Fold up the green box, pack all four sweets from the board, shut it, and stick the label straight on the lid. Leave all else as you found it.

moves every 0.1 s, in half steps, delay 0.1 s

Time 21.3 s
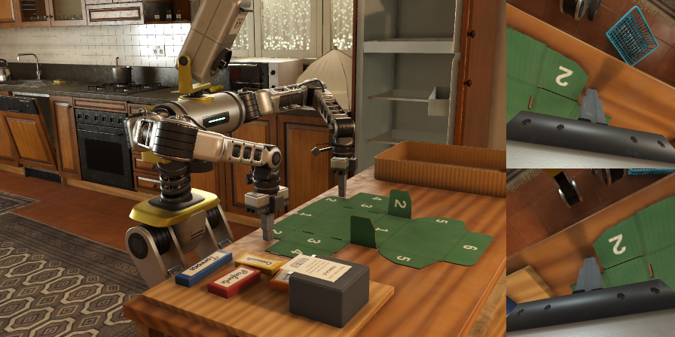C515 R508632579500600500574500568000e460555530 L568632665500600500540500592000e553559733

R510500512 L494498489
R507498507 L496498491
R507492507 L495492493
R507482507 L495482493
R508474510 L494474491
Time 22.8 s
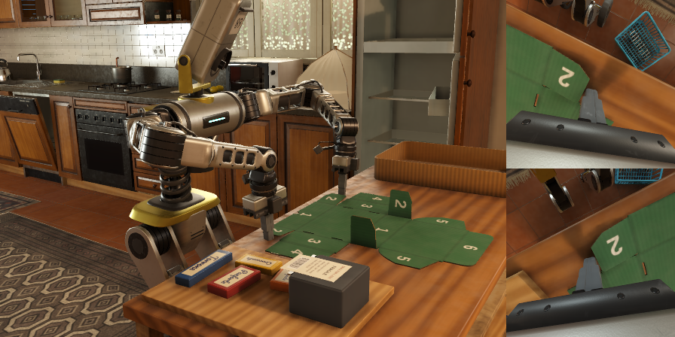C515 R509632580507599510573488567000e454558527 L568632664493599490539512591000e551560736

R513466519e515478507 L487464483498500502500
R516456523507500495500e507476505 L482456476493500507500
R519460528512500490500 L479460471486500509500
R521470529517500487500 L479472471481500513500
R521480529521500486500 L479482471479500514500
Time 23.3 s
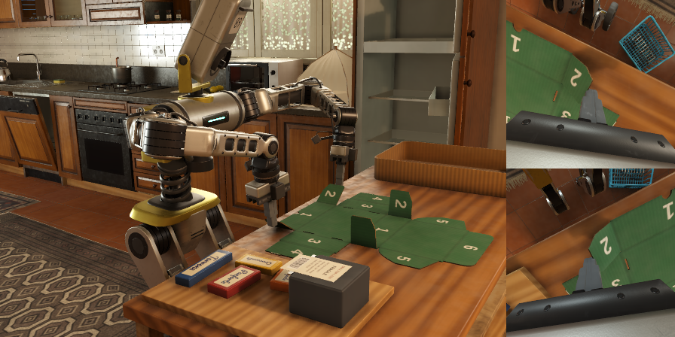C515 R512622585511598516572481566000e455554528 L564622659488598483539520590000e550558736

R518484524521500486500 L481490474478500516500
R517482526519500485500 L479492471479500514500
R525484538516500489500 L476512467486500511500
R535492550512500492500 L476530467491500506500
R540506555503500496500 L484530477
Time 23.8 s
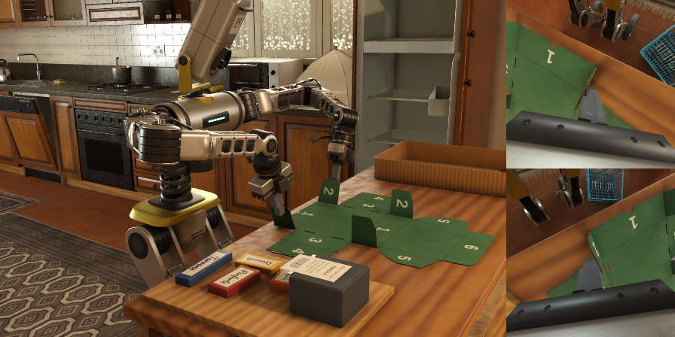C515 R518619593521593530569464562000e453556527 L559623651478593469536537586000e550559737

R537522552495500503500 L492518490
R530538545486500509500e585498545 L500508502
R524548533481500515500e584500551 L505502507
R517548520481500513500e561504541 L505498507
R506544509488500508500e537506528 L500494500
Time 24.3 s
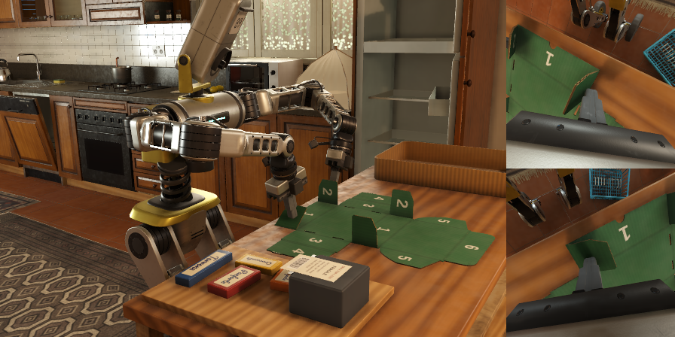C515 R526627604514597521571475565000e473557536 L558626650477592468535538585000e551559735

R502526502493500503500e518506514 L489488484e509492485
L478488467502500498500
L472504458511500494500
L470520455516498489500
L476528465519500485500
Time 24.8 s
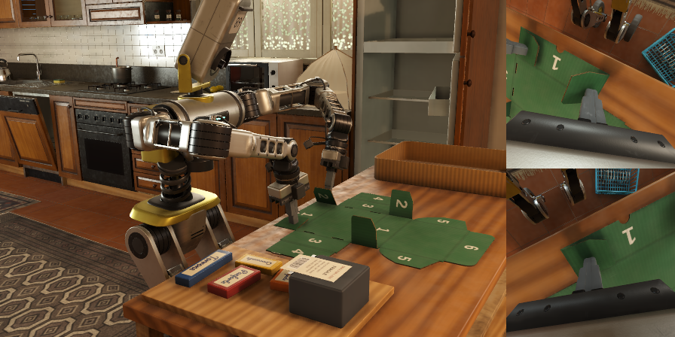C515 R526631605512598517572480566000e478558540 L553625644480594474536532587000e555557730

R500504500 L486526479517500487500
R499482494502500500500 L500496492509500494500
R499454485 L512458502e495482505
R497422473505500497500 L526424511498500502500e484478529
R494408460 L539412520495500503500e478482538
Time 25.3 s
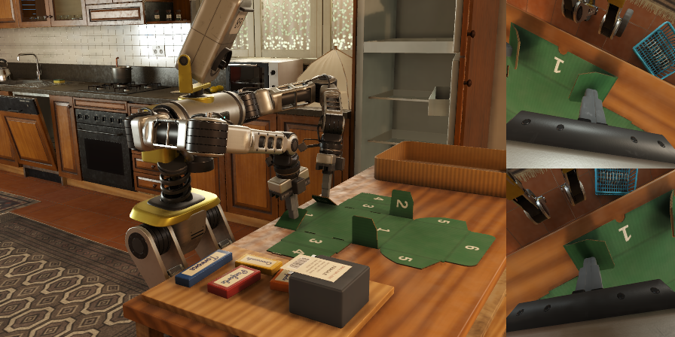C515 R526622602513597518572478566000e474554538 L554620641487598482538521590000e560552721

R487424434498496500500 L560430534500504500500e479488535
R479454412493490505500 L578460550507510495500
R475482397490488508500 L589488556510512492500
R477502391488488508500 L593506557510512490500
R477520391486488507500e449504478 L593522555512512490500
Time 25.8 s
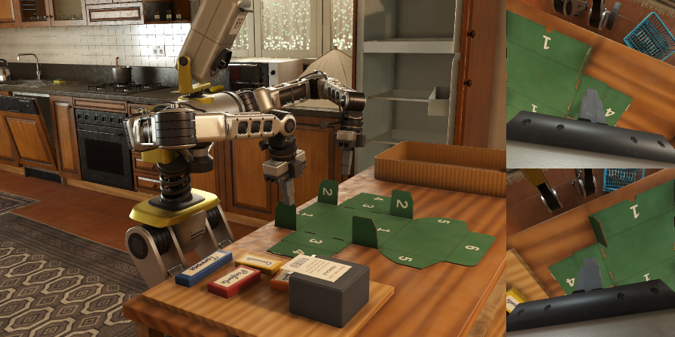C515 R522610582509599515568483572000e461549531 L571610652489598486545517588000e556551728

R480532394486488507500 L594532551512512490500
R490544398486488507500 L591544544512512490500
R492554405488490508500 L586554537510512490500
R497554414489490506500 L580556530510510490500
R498550428489490504500 L566550525508508491500e516504473
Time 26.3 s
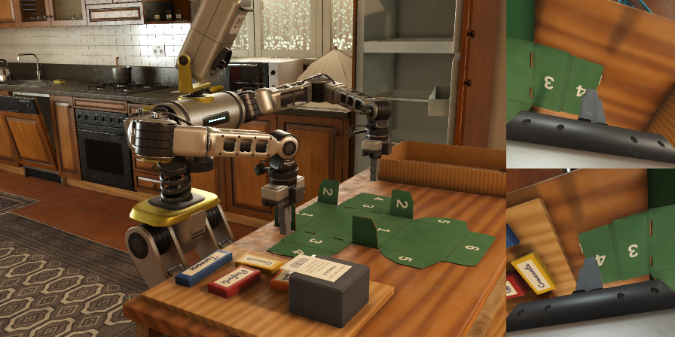C515 R518621554502600504561496579000e451553527 L595621664496600497555505583000e557554726

R500530457493494503500 L538532514505506495500
R501510486 L513512505
R500500500 L502502500500500498500
hold
hold
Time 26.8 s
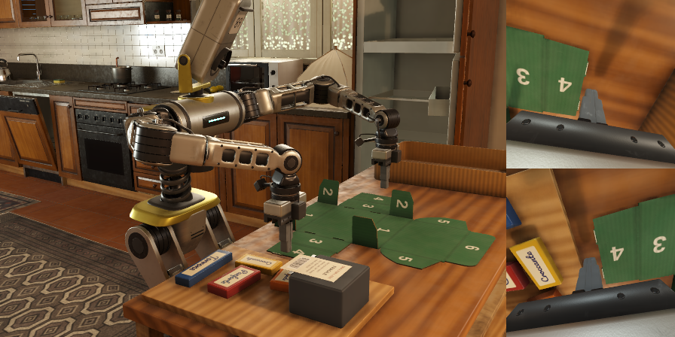C515 R518626547500600500557500582000e451556526 L602627667499600500558500582000e560554722

hold
R504516499 L503516496
R508530500 L507530495
R508532502 L504530493
R507520505 L498520491
R506510509 L494510491
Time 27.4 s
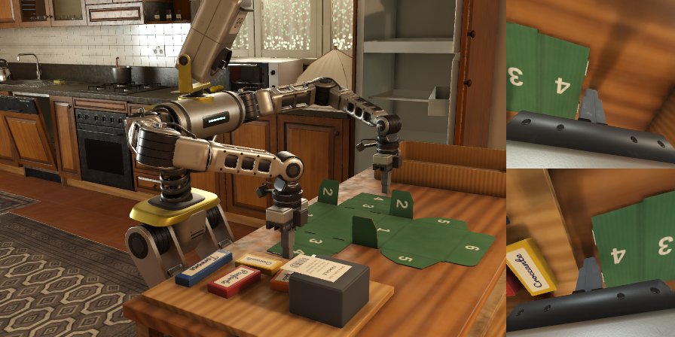C515 R519632547500600500558500582000e453559527 L603632665499600500558500582000e561556720

R508504512 L492504488
R508500510 L492500488
R507498507 L494498491
R506490509500500498500 L494490491
R508480512 L494482489
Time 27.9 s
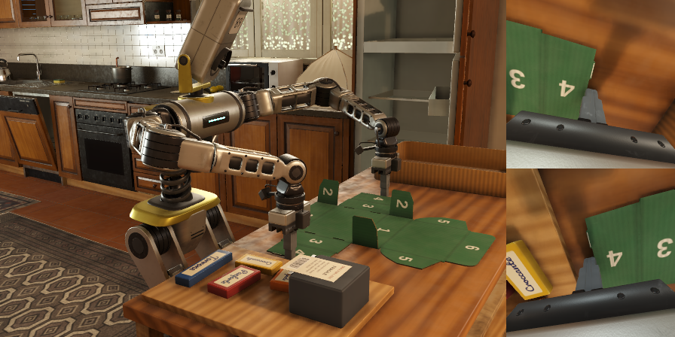C515 R520633548499600499558501582000e455559527 L602632664500600501557499582000e561556719

R509470514 L491470486
R511464516e504480503 L489464484
R514462521e509474506 L485462481
R516464523e511480506 L484464478
R517468526 L482470476
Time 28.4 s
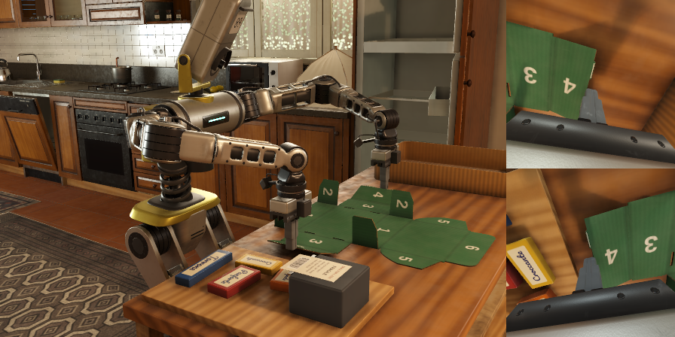C515 R521625550499600499558502582000e455555528 L601625663501600501557499582000e561554720

R517474526 L483476474
R513486519 L485486481498502502500
L492500488
R498516498 L502516502
R490530488 L509530514
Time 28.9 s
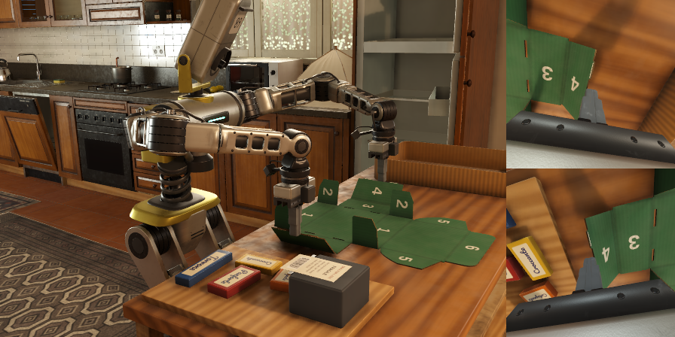C515 R524619553500600499558501582000e458552529 L599619659501600501558499582000e561552719

R487540483 L513540517
R489542486 L511542516
R490536488504500499500 L509538514497500504500
R492530488505500497500 L510530512495500503500
R493524493505500495500 L507524507493500505500
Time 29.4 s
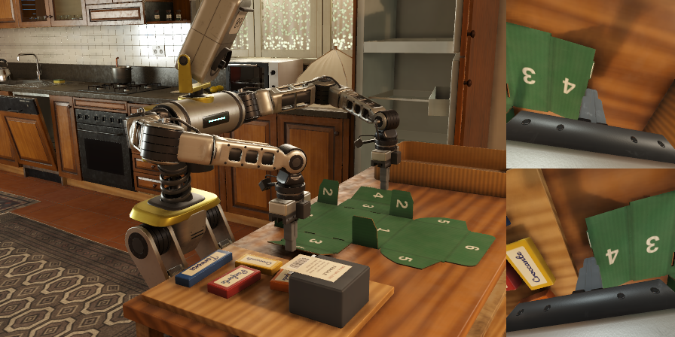C515 R520628549500600501558499582000e453557527 L602628664499600500558501582000e560556720

R496520497507500495500 L501520504493500505500
R500512500505500497500 L500514502
hold
hold
hold
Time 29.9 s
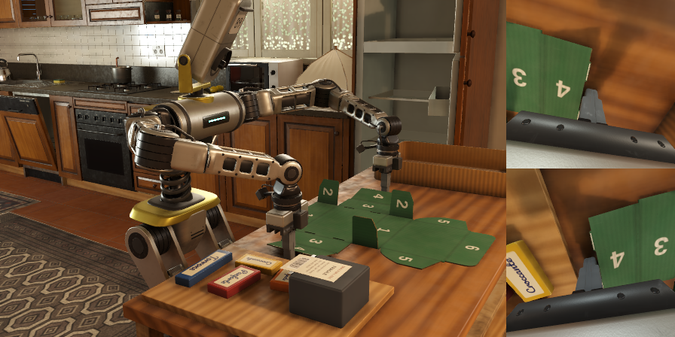C515 R520632548503600504558495582000e451559526 L602632665497600496558505581000e560557721

R500500500500506500500 L498500498500494500500
R502500502500512500500 L496500497500488500500
R502500502500512500500 L496498497500488500500
R502500502502512500500 L498498500500488502500
R502500502502512500500 L498500500500488502500e500494498
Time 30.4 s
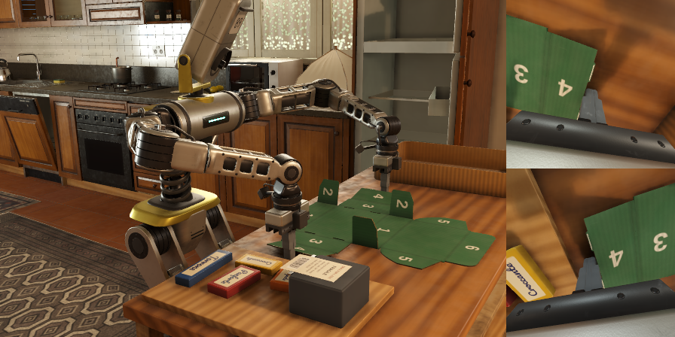C515 R520632548503600504563495577000e451559526 L602632664497600496552505585000e560557721

R500500502500510500500 L498500500500490500500
R500498502500508500500 L498498498500492500500
R500498502500508500500 L498498500502492500500
R502498502500510500500 L498500500500490500500
R502498502500510500500 L498498498500490500500
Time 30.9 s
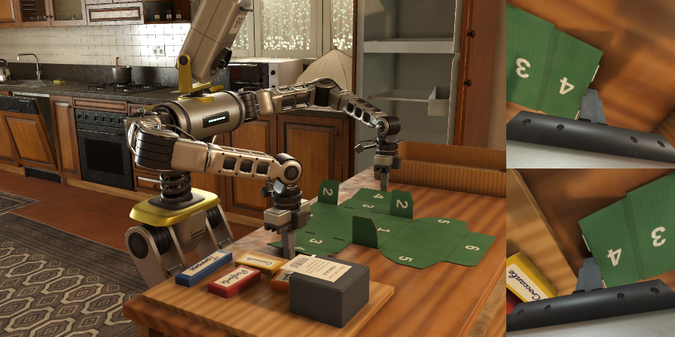C515 R520632549503600504570495571000e451559526 L602631664497600496544505590000e560556721

R505490507502506500500 L495490495500494502500
R508478512504502499500 L492476490497496504500
R513458519507502495500 L485458481493498505500
R517442526510500492500 L481440474488500508500
R524430535512500490500 L476430465486500509500
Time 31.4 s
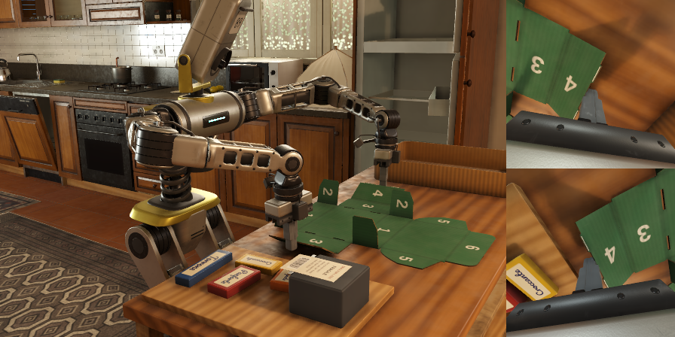C515 R522625551505600507573491567000e451557526 L600625662495600493539509592000e560555722

R528428542514500491500e509472506 L470428457486500509500
R537432552519500487500 L463432448481502515500
R543438560526500483500 L457438440474502519500e498486498
R550446569526500483500 L450446431476500518500
R554456576519500485500 L446456422481500513500
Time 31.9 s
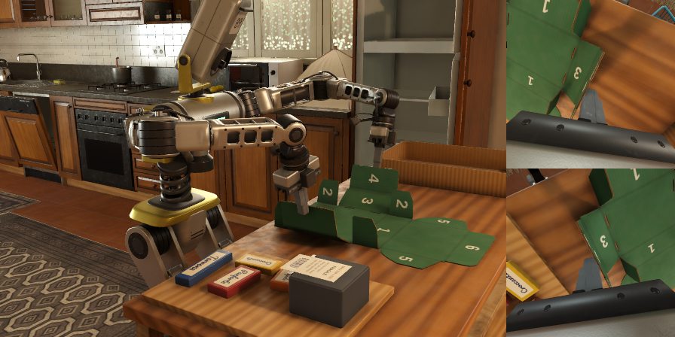C515 R531607564517596524571471564000e453553527 L590607649482595476537529588000e559552722

R559472583510500492500 L441472417488500508500
R561488585e574484537 L441488417
R554504576 L446504424
R543514560 L457514440
hold
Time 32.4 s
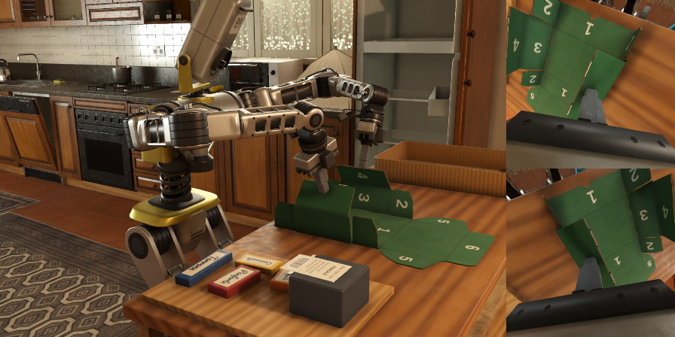C515 R546602585522593530570464562000e468550535 L576602628478593469535537586000e562549713

R500504498 L502502500
R474494464 L526494534e492496521
R457490440 L545490560
R446496424 L556498578
R441508417 L559510583
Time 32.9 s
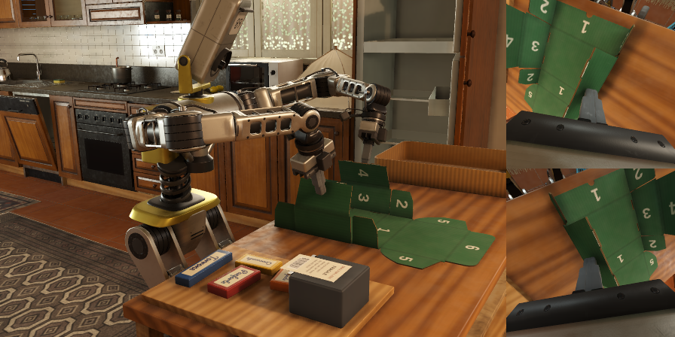C515 R541602579522593530570463562000e465551533 L580602635478592469535537586000e561548715

R443522419 L557522581
R447524426e431512476 L553522574
R458506443 L543502560
R469482459 L534478545
R473474472 L521466527502496500500
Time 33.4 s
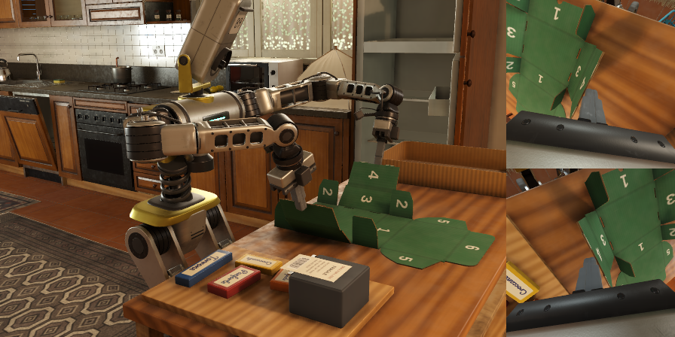C515 R528604560522593530569463562000e447554525 L594604654478592469535537586000e558553724

R471474482500498500500 L511464508504492503500
R465482501496496501500 L492460478505482505500
R458488524494496501500 L476460448508470510500e507470475
R446492548490496500500 L455470420510460512500
R437494563488494500500 L438486402511452514500
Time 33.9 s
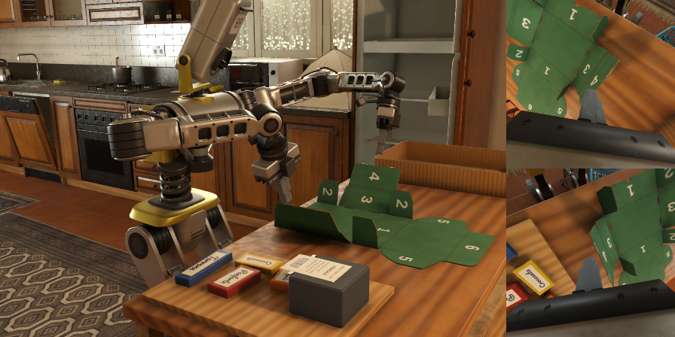C515 R516599562521594527568466565000e436552524 L591593646478593470514534593000e559547720

R434502575488492500500e479482502 L427498396511450516500
R441510582485492501500 L425504393511450518540
R457528585485490501500 L427510394511448518540e513472433
R477546585485490501500 L429518394511446516540
R496560583486492499500 L433540403513444517540
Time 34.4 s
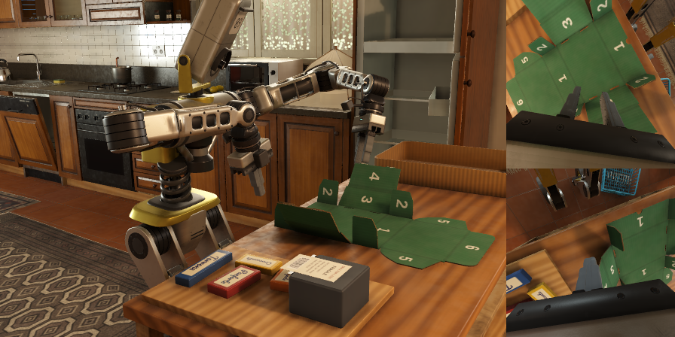C515 R503603581520597516563475574000e437549524 L573595621478593470470523593046e562542708

R511566580488492500500 L441566417513442519540
R518570575488492500500 L457596439512444521535
R521568571488492500500 L472612458511448518500e509524445
R519558561490494500500 L481608472509454514500
R513544545492496498500 L487586481506464509500
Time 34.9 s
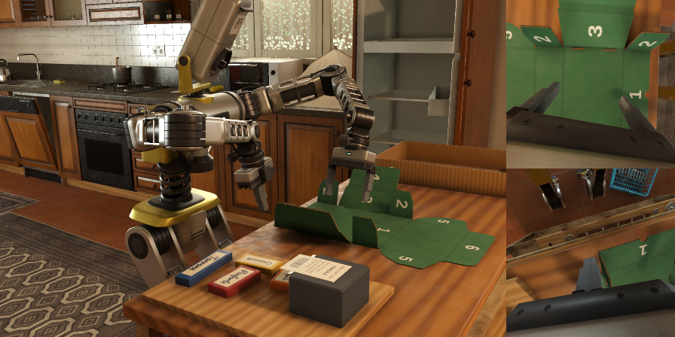C515 R507621602519598506557484581000e465551533 L561616603478593470427504568110e565543689

R507524526496498499500 L494550491503480507500
R502508509 L498518498502492502500
hold
hold
R505500495 L500518500
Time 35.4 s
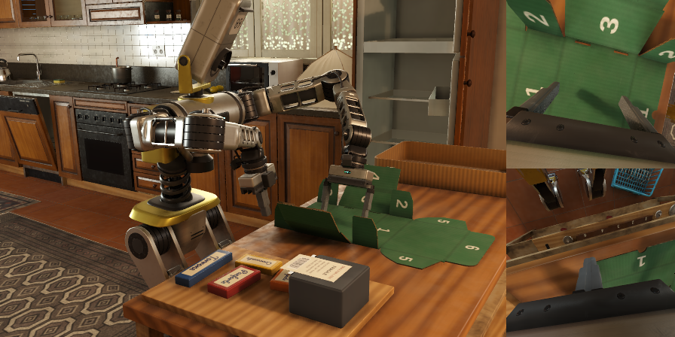C515 R508625606519598503556486582000e475554539 L560625601478593470418500558110e566547684

R508500491500498500500 L500536500
R508500489 L500542500
R510498492 L502534500
R514490491 L500524500
R519480485
